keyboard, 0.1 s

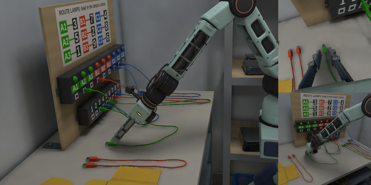R -114 529 1089, -64 74 18, 27 -1 96, 27. Base. Camera 570, -2 32 95, 100 7 0

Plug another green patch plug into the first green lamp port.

> a4 f5 w2
